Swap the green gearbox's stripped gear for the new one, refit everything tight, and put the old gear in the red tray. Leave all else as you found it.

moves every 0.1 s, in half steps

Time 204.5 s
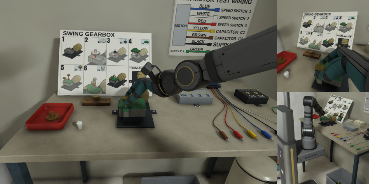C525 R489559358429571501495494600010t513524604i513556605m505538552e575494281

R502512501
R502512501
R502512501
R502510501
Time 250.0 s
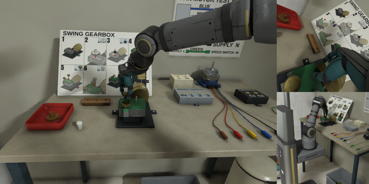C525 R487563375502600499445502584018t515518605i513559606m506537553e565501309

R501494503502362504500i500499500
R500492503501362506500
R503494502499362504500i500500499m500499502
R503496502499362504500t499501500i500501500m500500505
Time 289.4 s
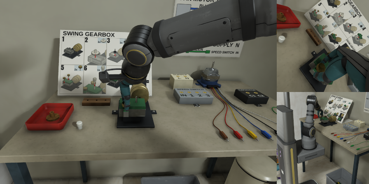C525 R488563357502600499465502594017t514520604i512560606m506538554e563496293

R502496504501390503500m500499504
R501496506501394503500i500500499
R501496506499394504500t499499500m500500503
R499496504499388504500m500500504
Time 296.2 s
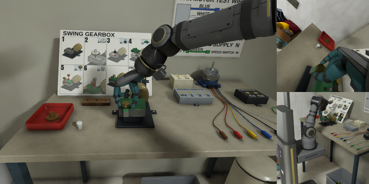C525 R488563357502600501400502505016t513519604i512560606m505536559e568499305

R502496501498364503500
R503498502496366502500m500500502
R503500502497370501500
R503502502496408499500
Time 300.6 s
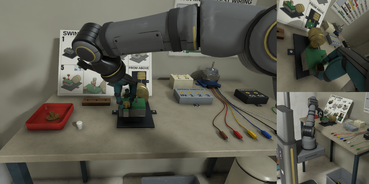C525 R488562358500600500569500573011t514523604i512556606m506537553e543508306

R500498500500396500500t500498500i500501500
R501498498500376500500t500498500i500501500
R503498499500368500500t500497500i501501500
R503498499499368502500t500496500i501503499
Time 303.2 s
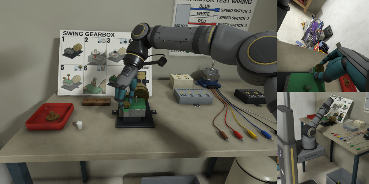C525 R488563358500600500444500417014t513520605i513555605m506536562e558519329

hold
Rt500501500i500499500
Rt500508499i501495498
Rt501514497i502489496m500500498
Rt501517496i502485495m500500497
R503498499500504500500i502485495
R501498498500542500500m500500497
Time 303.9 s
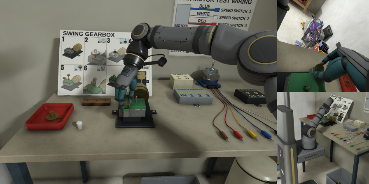C525 R488563358500600500442500418010t513522604i513553605m506537559e558519329

R500498500500588500500
R503498499500624500500t501516495m500500497
R503498499500636500500
R503498499500640500500
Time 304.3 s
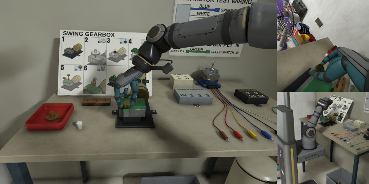C525 R488563357501600500403501477010t510522604i513553605m506537556e568505316

R502500501500640500500t504516495m500500498
R503498502502628501500
R504498501502614501500
R503498500502604501500t505515496m500501498
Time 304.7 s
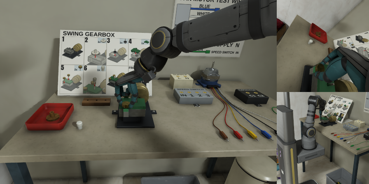C525 R488563358501600499414501552010t511523604i513554605m506537554e567496296

R501498498500600500500
R501498498501598498500
R501498498501604498500
R501498498503616499500
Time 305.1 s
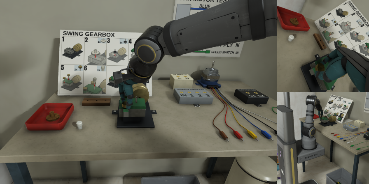C525 R488563358500600498461502592010t512524604i512555605m506538553e564496292

R500498500504626498500
R500498500504634498500
R500498500502638497500
R500498500502642497500
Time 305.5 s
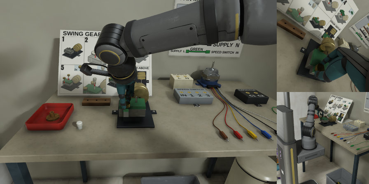C525 R488563358499600499540501591010t513524604i513555605m506538553e554500300

R501498498502628497500
R501498498502584497500
hold
R501498498
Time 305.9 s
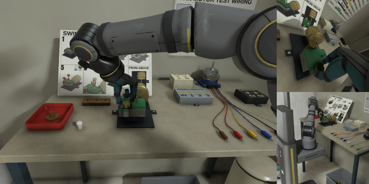C525 R488563358500600500578500563010t513523604i513555605m506538553e542509307

hold
hold
R501498498500484500500t501509498i502489497
R501498498500462500500t500502500i500497500
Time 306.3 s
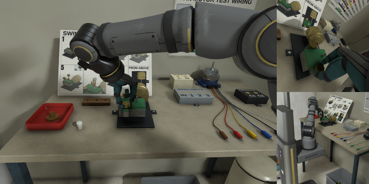C525 R488563358500600500575500566011t513523604i513555605m506538553e542509307

R500498500497426501500t500499500i500501500
R500498500497396501500t500499500i500501500
R502498501499376502500t499498500i500501500
R503498499502368501500t499497500i500501500
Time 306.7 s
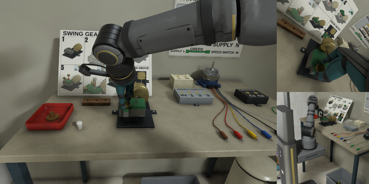C525 R488563358500600499531501595013t513522604i512558606m506538553e553501300

R503498499502368501500t500497500i501502500
R503500499500370500500i500501499
R503498499499380502500
R503496502501392503500
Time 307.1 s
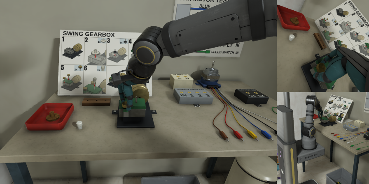C525 R488563357502600499446502584017t513519604i512560605m506538553e564496292

R502496504501398503500
R501496506501398503500
R499496504499394504500
R498496503498386503500
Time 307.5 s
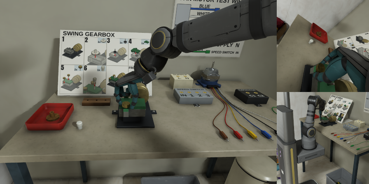C525 R488563357502600500407501536017t513519604i512559605m506538553e567496295

R499496502498376503500m500499504
R499498502498370503500m500500505
R502498501496366502500t499500500i500501500m499500505
R503498502496366502500m499500505
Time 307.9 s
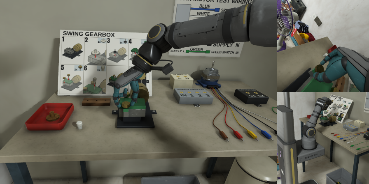C525 R488562357501600501409501459017t513519604i512560605m505537558e567504314

R503500502497366501500m500499503
R503502502497398501500m500499503
R504502501498442499500
hold
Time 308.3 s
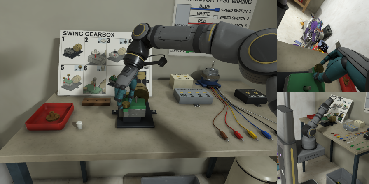C525 R488563358500600500444500417017t512519604i512560605m505536561e558517328

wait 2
Rt500501500m500501501
Rt500505500i500496500
hold
Rt500499500
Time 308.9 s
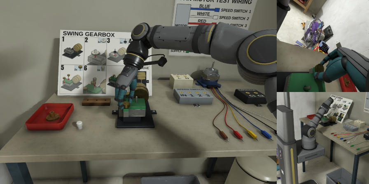C525 R488563358500600500445500417015t512520605i512559605m505537562e557518328

Rt500499500i500496501
hold
Ri500495500
Ri501493500
Rt501506499i501493498
Rt501513497i502488496m500500498
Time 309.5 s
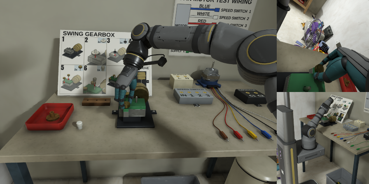C525 R488562357500600500445500417013t512520605i513554606m505537562e557518328

R502500501500502500500t502518495i503483493m500500497
R502498501500534500500
R502498501500580500500t502517495m500500497
R503498499500618500500
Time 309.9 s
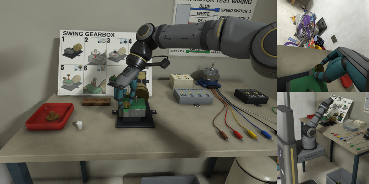C525 R488563358501600500423501436011t512521604i513553605m505537559e561514325

R503498499500636500500m500500497
R502498501500640500500
R503500502500642500500
R504500501502632501500m500500498
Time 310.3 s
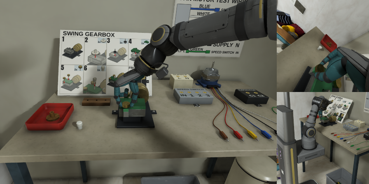C525 R488563358501600499401502515011t511522604i513553605m505537556e567499305

R504498501502618501500
R503498500502606501500
R504500498500602500500t505515496m500500498
R504500498500600500500
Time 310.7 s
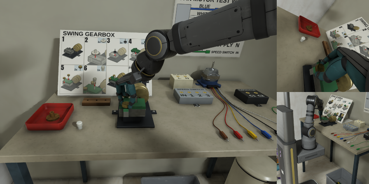C525 R488563358501600499426501567010t511523604i513554605m506537555e566496292

R501500498503602499500
R501498498503612499500
R501498498503624499500
R501498498503634499500
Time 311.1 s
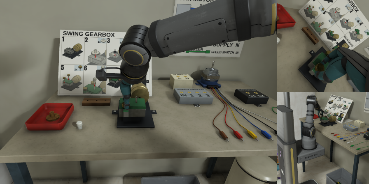C525 R488563358500600498484502599010t513524604i513555605m506537553e561497294

R501498498504640498500
R501498498502642497500
R501498498502634497500
R501500498501594498500
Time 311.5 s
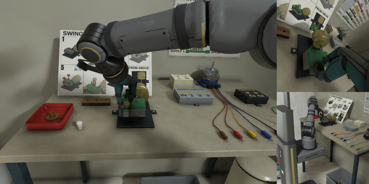C525 R489563358500600500570501571010t513523604i513554605m506537553e545506304

hold
hold
hold
hold
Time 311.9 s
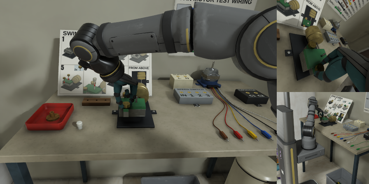C525 R489563358500600500578500563010t513523604i513554605m506537553e541509307

R501498498500484500500t501507498i501490497
R501498498500462500500t499500500i500499500
R501498498500426500500t500499500i500501500
R500498500500396500500t499498500i500501500
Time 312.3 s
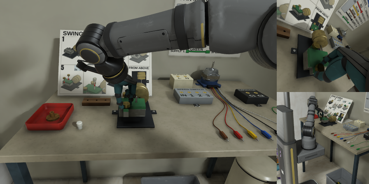C525 R488563358500600500557500582013t513522604i512557606m506537553e545506304

R501498498500376500500t500498500i501501500
R501498498499368502500t500497500i500502500
R501498498499368502500i500502500
R503498499499372502500t500499500i500502499
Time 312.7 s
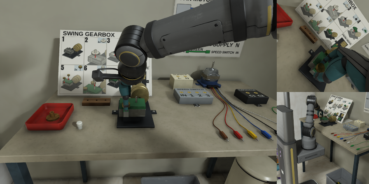C525 R488563357501600499490501599016t513519604i512559606m506537553e560497294

R502498501499382502500
R502498504501392503500
R501498506501398503500
R502498504501398503500
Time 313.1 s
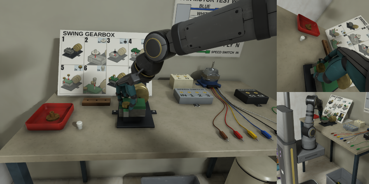C525 R489563357502600500423502564017t513519604i513560605m506537553e566495291

R499496504499394504500m500500503
R499496502498386503500m500499504
R497496501498376503500
R497496501498368503500m500500504e503552622
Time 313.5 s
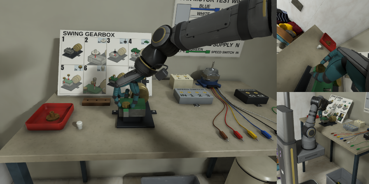C525 R488563357502600501400502499016t513519604i513560605m506536557e567498302

R499496502496366502500m500500504
R503498502496366502500m500500504
R504500501497368501500t499500500
R504502501497398501500
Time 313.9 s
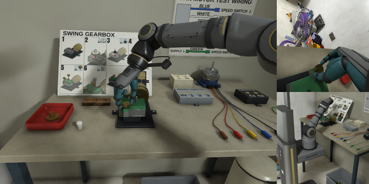C525 R488562357500600501432501427017t513519604i513560605m506536561e563512323

hold
R504500501497480498500
hold
Rm500500501
